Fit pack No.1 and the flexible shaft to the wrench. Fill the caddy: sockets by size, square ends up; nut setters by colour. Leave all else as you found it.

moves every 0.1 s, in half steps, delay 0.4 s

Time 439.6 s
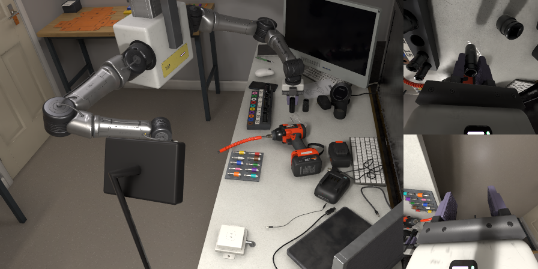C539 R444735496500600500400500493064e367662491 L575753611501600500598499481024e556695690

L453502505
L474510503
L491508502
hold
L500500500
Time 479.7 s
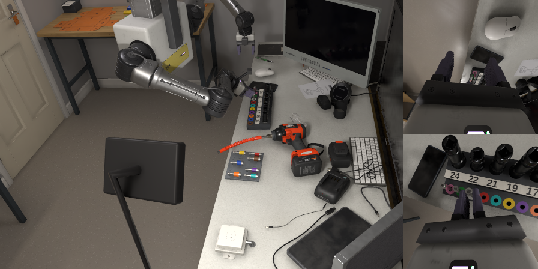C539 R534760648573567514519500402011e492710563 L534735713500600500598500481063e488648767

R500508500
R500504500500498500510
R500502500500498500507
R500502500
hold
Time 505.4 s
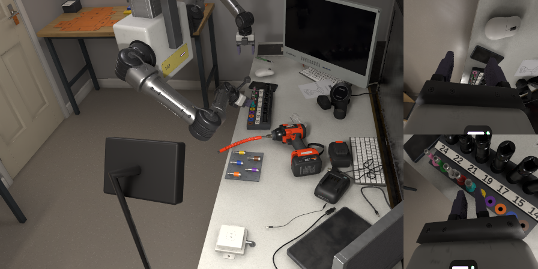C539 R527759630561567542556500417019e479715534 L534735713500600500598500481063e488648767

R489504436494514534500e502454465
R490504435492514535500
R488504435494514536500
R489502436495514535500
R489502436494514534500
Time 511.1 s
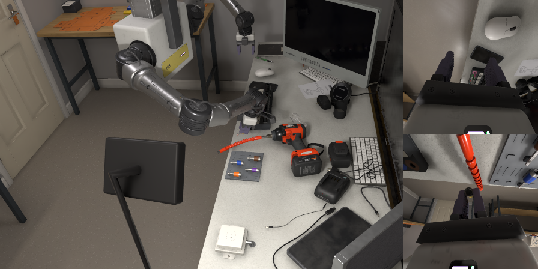C539 R517754569473595514500514401014e473687508 L534735713500600500598500481063e488648767

R515500563508484465500
R515500563508486465500
R514500564508486465500e514516523
R515498563508486465500e514514523
R517496564506486464500
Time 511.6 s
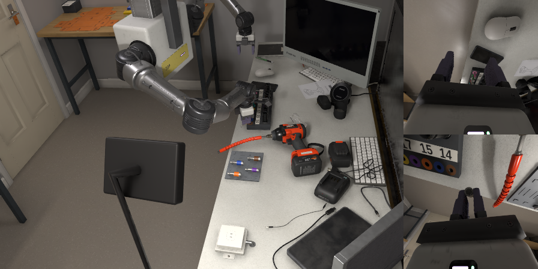C539 R521754586502598518519517403014e476688511 L534735713500600500598500481063e488648767

R515496565506486464500
R514498564506486466500
R514498564508486465500
R514496564508486465500
R513496562508486465500e504536533
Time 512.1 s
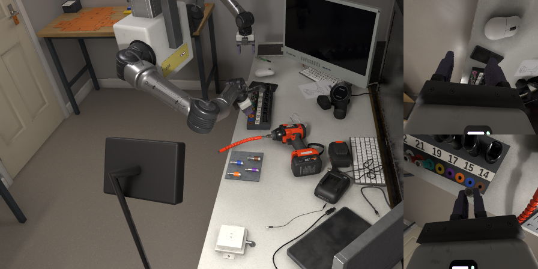C539 R525754604531592526537514408014e480693517 L534735713500600500598500481063e488648767

R513504557506488466500
R511514548506488469500
R507524530503490479500
R503526513503494487500
R501518502
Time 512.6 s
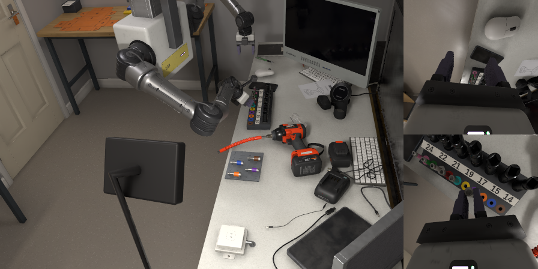C539 R529753621554576537551505414014e481703526 L534735713500600500598500481063e488648767

hold
R500500500
hold
hold
R500504500
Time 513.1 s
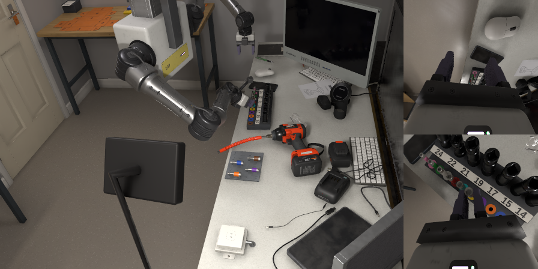C539 R530758626561567542557500418014e479712530 L534735713500600500598500481063e488648767

R500510500
R500512500
R500510500
R500512500
R500512500
R500512500
R500512500e500504503
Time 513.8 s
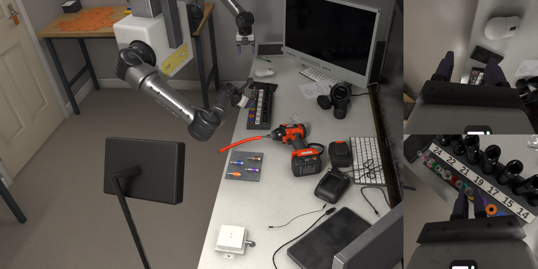C539 R530760626561567542557500418014e478713530 L534735713500600500598500481063e488648767

R500510500e501502502
R500504500499500498510e501502502
R500502500500500500506e498502501
Re498500501
hold
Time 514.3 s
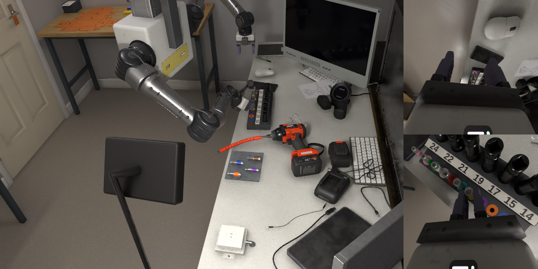C539 R530763626561567542557500418014e477714531 L534735713500600500598500481063e488648767

hold
hold
hold
hold
hold
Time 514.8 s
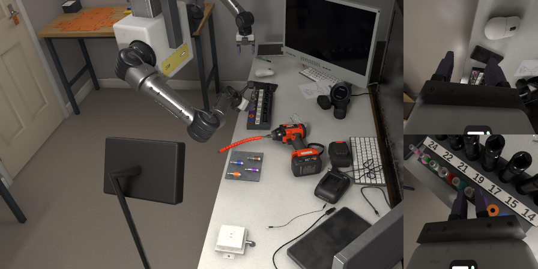C539 R530764626561567542557500418023e477715531 L534735713500600500598500481063e488648767

hold
R499500498
R487492490
R476480484
R473466480
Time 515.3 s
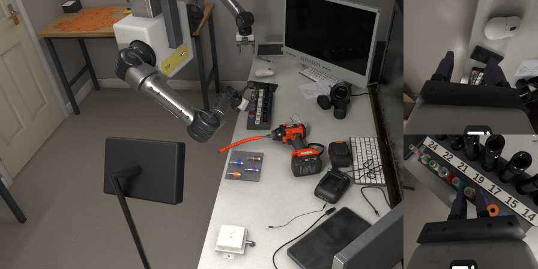C539 R530764626561567542557500418020e477715531 L534735713500600500598500481063e488648767

R480458483500502500503e500476474
R490464472498504507500
R497476459497508518500
R500490438495512528500
R502500423494512534500
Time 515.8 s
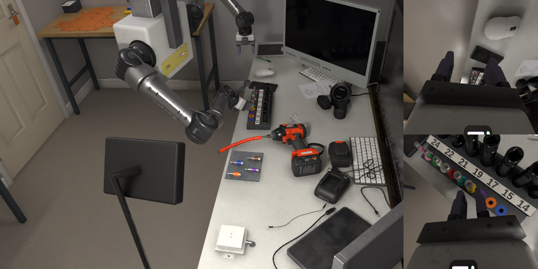C539 R526760624561567542557500418020e475713527 L534735713500600500598500481063e488648767

R501502416492514535500e498438457
R499502418494514536500e497440461
R498504419494514536500e493444464
R499504418494514536500
R498502419492514535500
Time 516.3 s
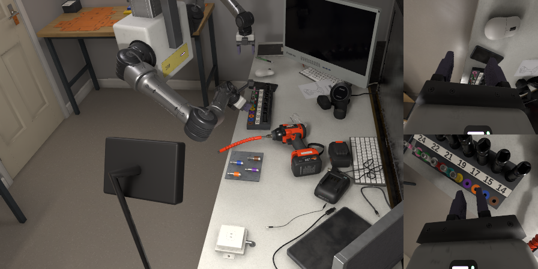C539 R525754610551579535549507413023e476702518 L534735713500600500598500481063e488648767

R499502418492514535500
R498502419494516536500
R498502419494516536500
R498500419492514535500
R498500419492514535500e494480489
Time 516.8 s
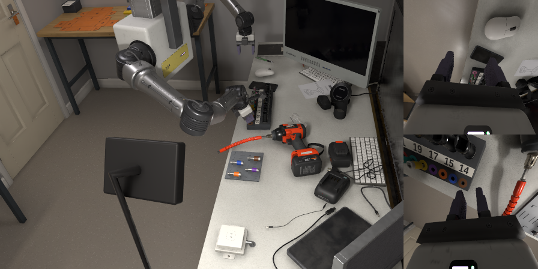C539 R525755588527593525534515407023e474688509 L534735713500600500598500481063e488648767

R497500422494514536500e498482494
R499500420494514536500e500486497
R498500419492514535500
R496500420492514535500
R496498420492514535500
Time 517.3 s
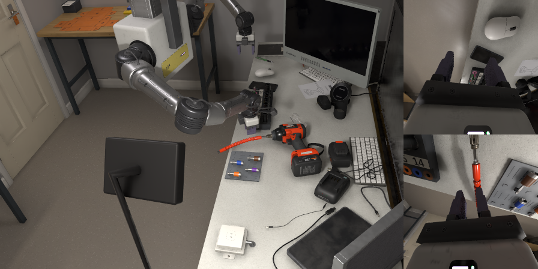C539 R524755566498599517515517403023e471682504 L534735713500600500598500481063e488648767

R497498422492514535500
R499498420492514535500
R500500422492514535500
R498508429494514534500
R497520440494512531500
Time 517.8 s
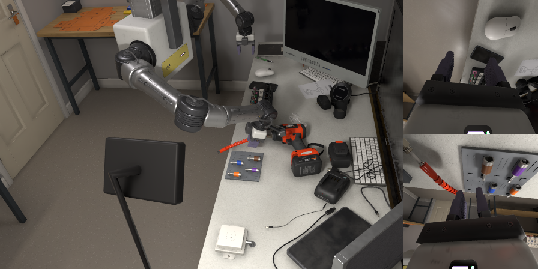C539 R523755544467594514496513401023e471680504 L534735713500600500598500481063e488648767

R498530463495510525500
R499534486495508519500
R500522497496504511500
R500510500
hold
